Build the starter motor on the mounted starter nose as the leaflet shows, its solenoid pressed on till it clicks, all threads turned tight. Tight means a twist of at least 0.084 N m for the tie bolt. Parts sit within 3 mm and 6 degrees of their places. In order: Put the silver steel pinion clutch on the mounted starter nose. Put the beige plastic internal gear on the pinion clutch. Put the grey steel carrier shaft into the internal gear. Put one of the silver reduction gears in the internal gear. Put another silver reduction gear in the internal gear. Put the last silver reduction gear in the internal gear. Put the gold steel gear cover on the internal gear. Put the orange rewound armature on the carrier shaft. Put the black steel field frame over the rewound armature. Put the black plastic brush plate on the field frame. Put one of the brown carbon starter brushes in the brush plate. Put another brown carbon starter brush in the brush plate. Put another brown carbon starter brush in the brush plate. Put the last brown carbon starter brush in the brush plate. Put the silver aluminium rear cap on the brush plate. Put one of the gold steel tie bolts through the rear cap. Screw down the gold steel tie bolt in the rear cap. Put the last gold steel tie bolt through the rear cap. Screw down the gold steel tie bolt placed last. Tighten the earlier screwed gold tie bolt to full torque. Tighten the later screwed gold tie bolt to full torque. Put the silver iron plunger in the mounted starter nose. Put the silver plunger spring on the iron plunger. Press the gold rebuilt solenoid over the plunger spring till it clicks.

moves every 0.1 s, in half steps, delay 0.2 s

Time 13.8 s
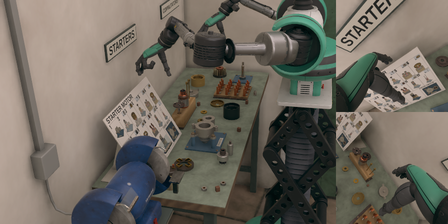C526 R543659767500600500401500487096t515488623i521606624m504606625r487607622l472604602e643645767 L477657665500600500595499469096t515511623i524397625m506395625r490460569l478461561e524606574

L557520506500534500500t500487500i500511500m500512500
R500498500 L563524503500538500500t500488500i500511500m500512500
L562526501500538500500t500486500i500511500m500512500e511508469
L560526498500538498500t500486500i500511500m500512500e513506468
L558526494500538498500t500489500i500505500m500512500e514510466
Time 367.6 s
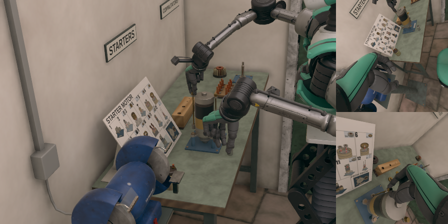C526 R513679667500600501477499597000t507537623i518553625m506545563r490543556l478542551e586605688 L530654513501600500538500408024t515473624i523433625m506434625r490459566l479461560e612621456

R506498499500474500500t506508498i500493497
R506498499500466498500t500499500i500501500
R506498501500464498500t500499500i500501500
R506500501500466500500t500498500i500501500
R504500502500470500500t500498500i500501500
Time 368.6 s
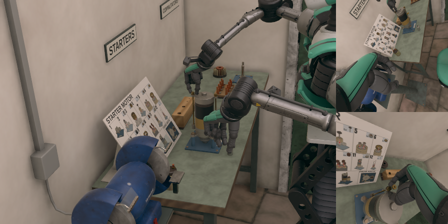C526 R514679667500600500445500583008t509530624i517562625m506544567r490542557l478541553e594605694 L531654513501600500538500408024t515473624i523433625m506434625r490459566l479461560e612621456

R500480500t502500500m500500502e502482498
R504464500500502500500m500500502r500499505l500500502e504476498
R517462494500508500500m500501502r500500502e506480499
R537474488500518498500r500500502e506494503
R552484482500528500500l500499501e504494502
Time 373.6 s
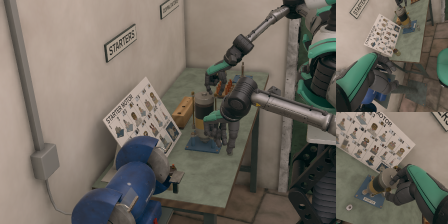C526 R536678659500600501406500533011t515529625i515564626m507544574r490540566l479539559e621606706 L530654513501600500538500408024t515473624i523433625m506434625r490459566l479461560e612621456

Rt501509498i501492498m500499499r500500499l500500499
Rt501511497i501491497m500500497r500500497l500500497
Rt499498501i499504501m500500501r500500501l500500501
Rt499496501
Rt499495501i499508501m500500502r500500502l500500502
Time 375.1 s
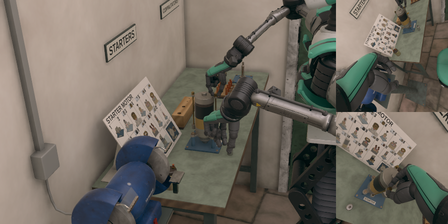C526 R536679659500600501405500532002t515534624i516558626m507544574r490540566l478539560e621607706 L530654513501600500538500408024t515473624i523433625m506434625r490459566l479461560e612621456

R500500500500522500500t503529488i505474487m500500497
R498500500500532500500m500500497r500500497l501500497
R498498500500536500500t504527488m500500497r500500497l501500498e465488490
R498498500500538500500m500500497l501500498
R500500500500538500500m500500497r500500497l500500498
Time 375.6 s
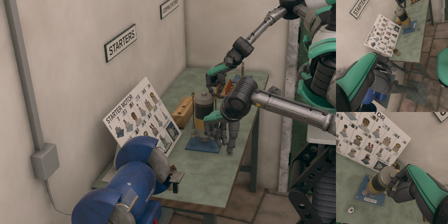C526 R536679659500600500414500552000t513537624i517556625m507544570r490540562l479539556e615606704 L531654513500600500538500408024t515473624i523433625m506434625r490459566l479461560e612621456

R500500500500538500500
R500498502500536500500t509527488i504476488m500500497r500501497l500500498
R500498502500536500500
R500500502502538500500e464490484
R502498502502538500500t512528488m500500497r499501499l500501499
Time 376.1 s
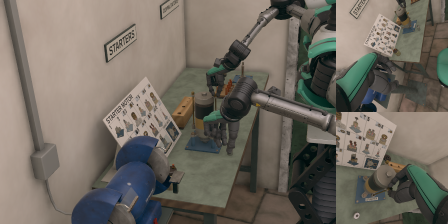C526 R536679659500600500437500577000t510537624i517555625m507544566r491540558l479539553e606605701 L530654513501600500538500408024t515473624i523433625m506434625r490459566l479461560e612620456

R502498502500530498500
R502500504500522498500
R507500505t505525488i504478489m500501499r500501499l500501499
Rt497517491i504479489
Rr500501499l500501499
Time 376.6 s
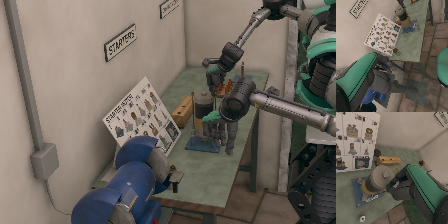C526 R535679659500600501457499590000t523547621i517552624m507544563r490541557l478541552e599604697 L530654513501600500538500408024t515473624i523433625m506434625r490459566l479461560e612621456

Rt492493504i499505502m499499512r500498510l501498508
Rt492489504i499506502m500499509r500498507l501498506
Rt492482503i499509501m500499507
R506502501500496500500t492482502i499507500m500500502r500500502l500500502
R504504502500494498500t491484500m500500502r500500502
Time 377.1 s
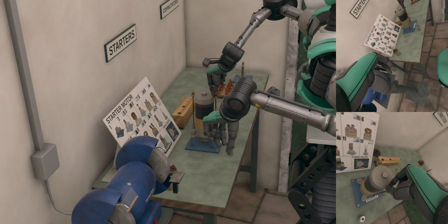C526 R535678659500600501457499590000t521540624i516559626m506544571r490540564l479539557e599604697 L530654512501600500538500408024t515473624i523433625m506434625r490459566l479461560e612621456

R502502502498490500500t497494500m500500502l500500502
R500500500498476500500t500501500m500500502r500500501
R500500498500460500500
R500500500500450500500t502503500
R500500500500448500500e549500521
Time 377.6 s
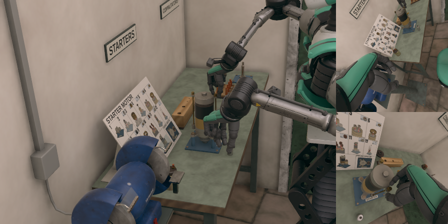C526 R536679659500600501442499581011t514528624i515564626m506544574r490540566l479539559e604605700 L530654513501600500538500408024t515473624i523433625m506434625r490459566l479461560e612621456

R500500500500450500500
R500500500500450500500
R500500500500460500500
R500500500500476500500
R500500500498488500500
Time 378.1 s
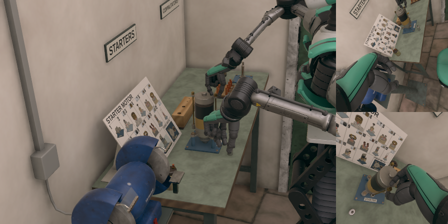C526 R536679659500600501413500548010t515529624i515564626m506544574r490540566l479539559e616606705 L531654513501600500538500408024t515473624i523433625m506434625r490459566l479461560e612621456

hold
R500500500500500500500
hold
R500500500500498500500t500501500i500498500
R500500500500476500500t500505500i501495500
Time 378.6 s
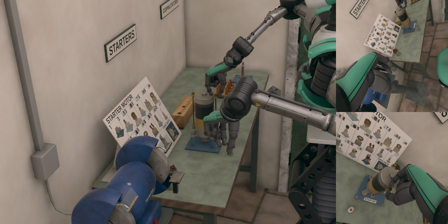C526 R536679659500600501410500544010t515529624i515564626m506544574r490540566l479539559e618606705 L531654513501600500538500408024t515473624i523433625m506434625r490459566l479461560e612621456

R500500500500452500500i501494500e541504510
R502500502500458500500t500505500i501494500
R502500502500480500500t500504500i501494500
Rt500499500i501494500
Rt500508498i501491497m500500499
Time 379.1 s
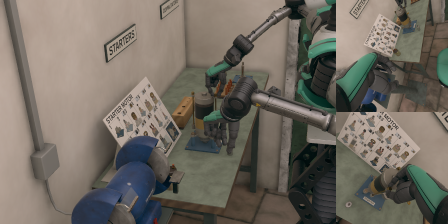C526 R536679659500600501402500519002t516534625i516558626m506544574r490540566l479539559e624607706 L531654513501600500538500408024t515473624i523433625m506434625r490459566l479461560e612621456

R500502500498506500500t501519493i503481492m500500497r500500498l500500497
R500502500498512500500t503529487i505473485r500500497l501500497
R502500500500522500500i505475486m500500497
R500500500500532500500t503529487i505473486m500500497r500500497l501501497
R500500500500536500500t503527488m500500497r500500497
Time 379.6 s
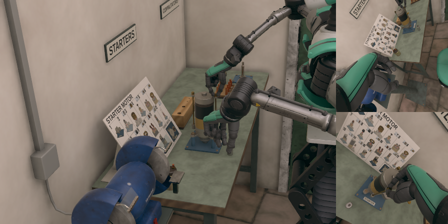C526 R536679659500600500404500528000t515536624i516556625m506544571r490540563l479539557e622607706 L531654513501600500538500408024t515473624i523433625m506434625r490459566l479461560e612621456

R500498500502538500500i505473487m500500497e463488490
R500500500502538500500m500500497r500500497l500500498
R500500500500538500500
R500500502500538500500t508528488m500500497r500501497l500500498
R500500502500538500500
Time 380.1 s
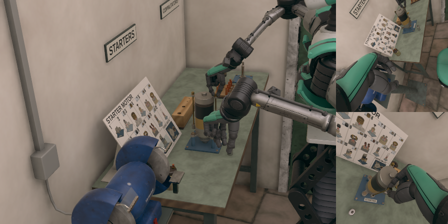C526 R536679659500600501419499558000t511536624i516555625m507544567r490540559l479540553e613605704 L530654512501600500538500408024t515473624i523433625m506434625r490459566l479461560e612621456

R502500502500536498500t510528488m500500497l500501498e464492486
R502500502500536498500
R502500502500530500500t513528488m500501498r499501499
R504500502500522500500
hold
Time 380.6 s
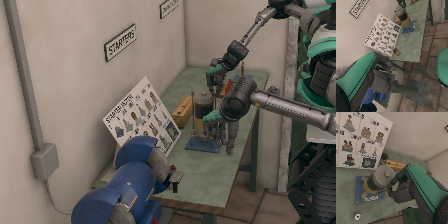C526 R536679659499600500441499581000t509536623i517554625m507544563r490541557l479541551e604604700 L530654512501600500538500408024t515473624i523433625m506434625r490459566l479461560e612620456

R504498502500504498500t515528488i505475488r500502499l500501500
hold
hold
Rt516529488i505476488
hold
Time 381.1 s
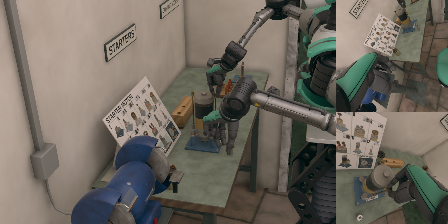C526 R535679659500600500446500584000t509536624i516554625m507545563r490543556l478542551e603605699 L530654513501600500538500408024t515473624i523433625m506434625r490459566l479461560e612620456

R504500502t517529487
hold
R504500502500502500500
R504500502500506500500
R504500500500514500500
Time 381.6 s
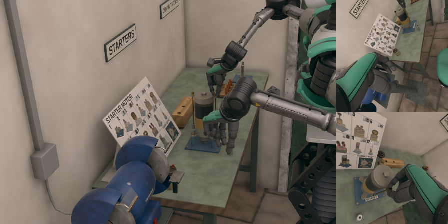C526 R536679659500600500446499584000t511536624i516555625m507545563r490543556l478542551e603605699 L530654513501600500538500408024t515473624i523433625m506434625r490459566l479461560e612620456

R506500501502524498500t503523489
R508498497500526498500t493512494i505475487
R510498495500522498500t491508497e481498488
R510498495500514500500e487492489
R509498493500506500500t492508496e493496495
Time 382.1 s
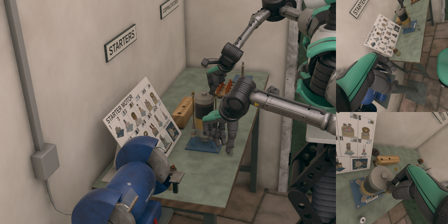C526 R535679660500600501463499593000t527554618i517550624m507545563r490543556l478542551e598605697 L530654513501600500538500408024t515473624i523433625m506434625r490459566l479461560e612620456

Rt492509495
hold
R510498495t491504498i504481491m500501498r500501498l500501499
Rt493500499i503485493
Rt491492502i500494498m500500502r500499502l501499501
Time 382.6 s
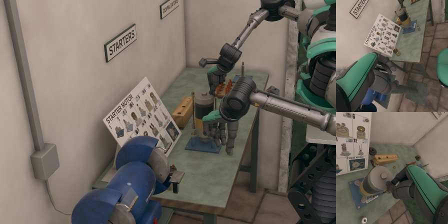C526 R535679660499600501466498594000t527554618i517551624m507545562r490543556l478542551e597604696 L530654513501600500538500408024t515473624i523433625m506434625r490459566l479461560e612621456

Rt490480504i498508501m500497506r500499505l502496504
Rt490474505i497516502m500498511r500497508l501497508
Ri497517502m500499506l500499505
Rt493485503i498513501m500500503r500499503l500500503
Rt497495501m500500502r500500502l500500502
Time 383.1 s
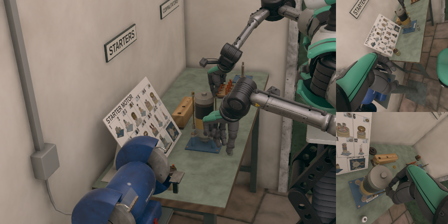C526 R536679659499600501466499594008t518531622i515563626m507543571r490541562l479539557e597604696 L530654512501600500538500408024t515473624i523433625m506434625r490459566l479461560e612621456

Rt499499501r500500502
Ri499502499l500500502
Rt500501500m499500502r500500502
Rt500501500i500500499
hold
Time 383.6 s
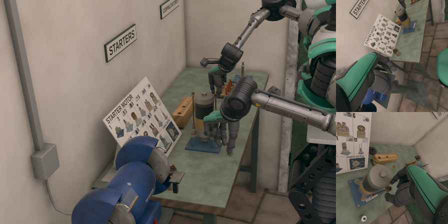C526 R536679659500600501466499594016t516526624i514570626m506543573r490541565l478539559e598604696 L530654513501600500538500408024t515473624i523433625m506434625r490459566l479461560e612621456

Ri500498500
Ri499498501
hold
Ri499498501
hold
Ri500497500
Ri500497499
R500490500
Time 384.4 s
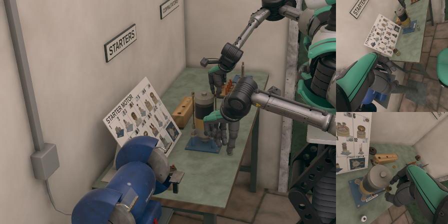C526 R536679659499600501466499594014t516527624i514568627m506543574r490541566l478539559e598604696 L531654513501600500538500408024t515473624i523433625m506434625r490459566l479461560e612621456

R500470500i500497498
R500468500i499500500
R502484500i499502501
R500496500
Rt499501501
hold
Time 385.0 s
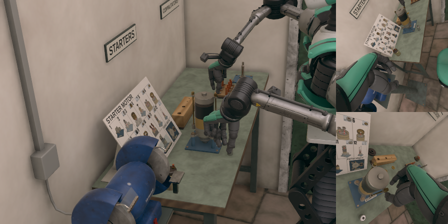C526 R536674659500600501466499594014t516527624i514567626m506543574r490541566l478539559e599603697 L531654513501600500538500408024t515473624i523433625m506434625r490459566l479461560e612621456

Rt499499501i499503501m500500502
Rt500490502i499513502m499502514
Rt500476501i502525500m499513534
Rt500466499i506531497m499543547
Rt500470497i505525495m501554536
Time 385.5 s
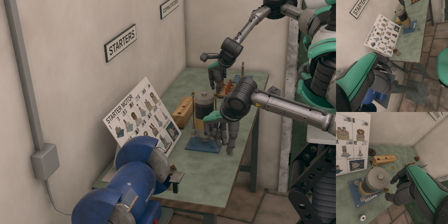C526 R536674659500600501466499594023t515522626i514577629m505543582r490541566l478539559e599603697 L530654513501600500538500408024t515473624i523433625m506434625r490459566l479461560e612621456

Rm501550517
Ri501508497m501528502
Ri504504499
hold
hold
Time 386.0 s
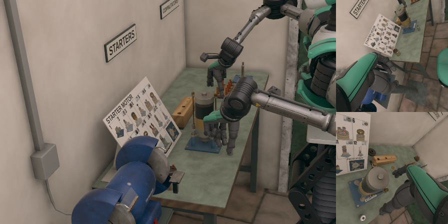C526 R536674659500600501466499594096t515488623i519603625m506604626r490541566l478539559e599603697 L530654513501600500538500408024t515473624i523433625m506434625r490459566l479461560e612621456

hold
R507478491t500509501i501495501m501495500
R514462478t500515501i501489501m501490500
R528470459500498500500t500515501i501488501m500488500
R542496439t500513500i500488500m500488500e478492486
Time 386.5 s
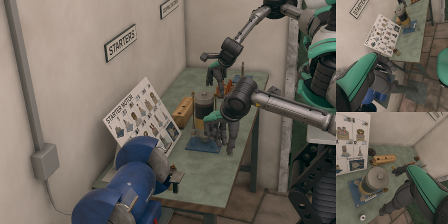C526 R537671658500600501466499594096t515493624i523603625m506604625r490541566l478539559e599601697 L530654513501600500538500408024t515473624i523433625m506434625r490459566l479461560e612621456

R543534435500496498500t500513500i500488500m500488500e463506478
R538568442t500515500i500488500m500488500e455526475
R528592457t500513500i500488500m500488500e455540475
R519602474t500504500i500488500m500488500e461546478
R511608487498498500500t500502500i500495500m500490500e472554481
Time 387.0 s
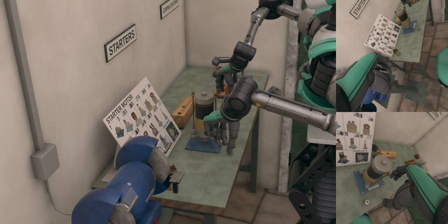C526 R547678643500600501463499593054t515515624i524583625m506584625r490541566l478539559e590605691 L531654512500600500538500408024t515473624i523433625m506434625r490459566l479461560e612620456

R506608495t500502500i500495500m500495500e476554480
R500604500m500497500
R500602500m500498500
R500578500t501515497i499492498m500491498r500500498l501500498e495558488
R500552500t500504500i500497500m500498500r500499500l501500500e504548496
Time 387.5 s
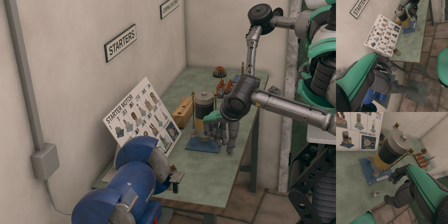C526 R548707641500600501463499593038t515520624i524573625m506573625r490541566l478539559e583620686 L531654513501600500538500408024t515473624i523433625m506434625r490459566l479461560e612621456

R502526502t500498500i500501500m500502500r500500501e506530499
Rm500505501
R500500500l500500501
hold
R500502500
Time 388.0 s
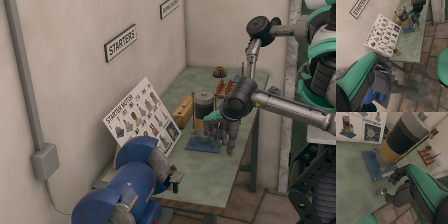C526 R549717641500600501463499593035t515522624i523572625m506572625r490540566l479539559e584626685 L531654513501600500538500408024t515473624i523433625m506434625r490459566l479461560e612621456

R500516500
R500530500e501528494
R500540500e508542495
R502544500
R500534500
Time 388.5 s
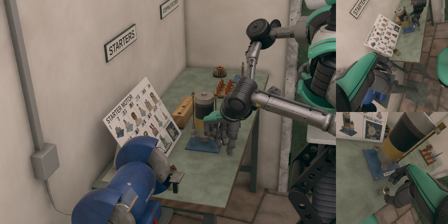C526 R548722641500600501463499593036t515521624i523572625m506572625r490541566l479539560e584631684 L530654513501600500538500408024t515473624i523433625m506434625r490459566l479461560e612621456

R500520500
R500510500
hold
hold
hold
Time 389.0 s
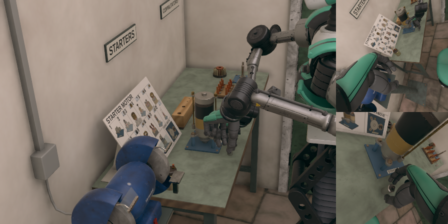C526 R548728641500600501462499593036t515521624i523572625m506572625r490541566l479539560e584635683 L530654513501600500538500408024t515473624i523433625m506434625r490459566l479461560e612621456

hold
hold
R502498500
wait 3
Rt500505500i500495500m500495500
Rt500511500i500489500m500489500
Rt500511500i500489500m500488500
Rt500510500m500493500
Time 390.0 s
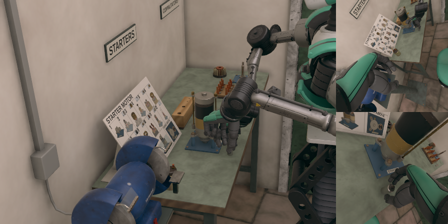C526 R549728641500600501462499593028t515525624i524568625m506568625r490541566l479539560e585635683 L530654513501600500538500408024t515473624i523433625m506434625r490459566l479461560e612621456

Rt500497500m500499500
R500500502t500504498m500498498r500500499l500500499
Rt501509497i499495498m500495497r500500497l500500497
R500500500t502515496i499495498m500494497
Ri499495498r500500497
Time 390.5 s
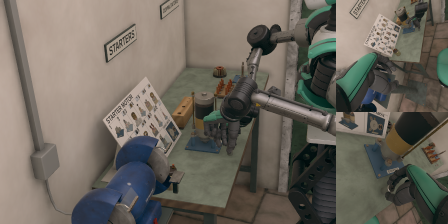C526 R549728641500600501462499593018t515529624i524562625m506562625r490541565l479539559e585635684 L530654513501600500538500408024t515473624i523433625m506434625r490459566l479461560e612621456

Rt501514496i499494498m499494498r500500497l501501498
Rl501501498
Rr500500497l501501498
Rr500500497l500500498
hold
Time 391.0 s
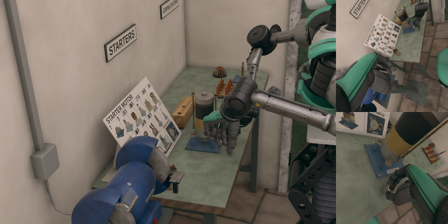C526 R549728641500600501462499593017t515530624i524562625m506562625r490541561l479540555e585635683 L530654513501600500538500408024t515473624i523433625m506434625r490459566l479461560e612621456

Rr500501497l500500498
hold
hold
R500472500r499501499l500501498
R500444500
R498414500e506456519
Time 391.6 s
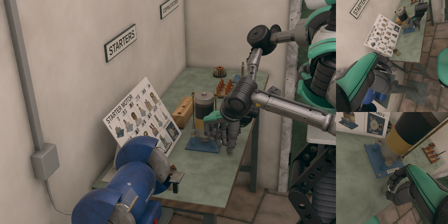C526 R549726641500600501462499593017t515531624i524562625m506562625r490542557l479541552e585634684 L530654513501600500538500408024t515473624i523433625m506434625r490459566l479461560e612621456

R500396502r500501499e509442523
R498384504502496500500
R497384508502492500500
R492388515500488500500
R490388521500484500500e540436532
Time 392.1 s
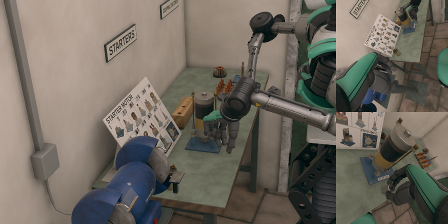C526 R548699642499600501460499592017t515531624i524562625m506562625r490543556l478541551e589620691 L530654513501600500538500408024t515473624i523433625m506434625r490459566l479461560e612621456

R487390530500478500500e550436533
R482394536500472500500e566446537
R478406543500466498500e574458534
R477416547500462500500
R477432549500462500500
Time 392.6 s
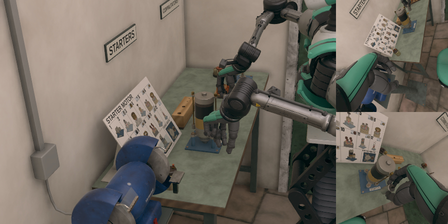C526 R544671650500600500441500581017t515531624i524562625m506562625r490543556l478541551e604606700 L530654513501600500538500408024t515473624i523433625m506434625r490459566l479461560e612621456

R477446551502462500500t500512497i499493498
R477460551502460500500
R477468549500460502500
R477478549500462502500
R477486549500462500500
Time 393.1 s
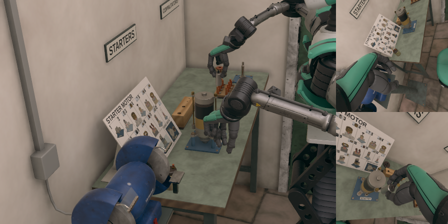C526 R538658663500600500416500555017t515530624i524561625m506562625r490543556l478541551e623606706 L530654513501600500538500408024t515473624i523433625m506434625r490459566l479461560e612621456

R477498549500460500500
R477508549500460502500
R479524547500464502500
R482542540500470500500
R488568523500482500500
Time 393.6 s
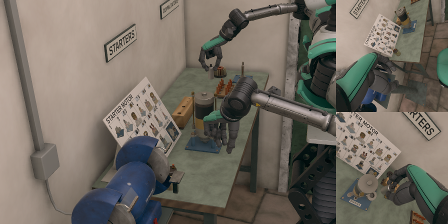C526 R532659676500600500403500523017t515530624i524561625m506562625r490543556l478541551e633610708 L530654513501600500538500408024t515473624i523433625m506434625r490459566l479461560e612621456

R495590509e494514499
R500606500e488512501
R502610500
R502612500
R500604500
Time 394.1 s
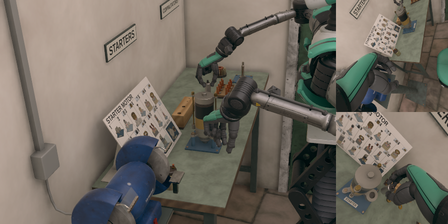C526 R530683679500600500401500515017t515530624i524561625m506562625r490543556l478541551e631614708 L530654513501600500538500408024t515473624i523433625m506434625r490459566l479461560e612621456

R500582498
R502556498
R502528498
hold
hold
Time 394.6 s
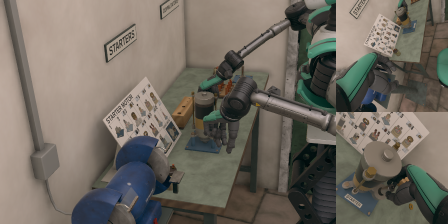C526 R531703679500600500401500515017t515530624i524561625m506562625r490543556l478541551e626619707 L530654513501600500538500408024t515473624i523433625m506434625r490459566l479461560e612621456

R500496500502498500500
hold
R500498500500500500500
R500502500
R500516500
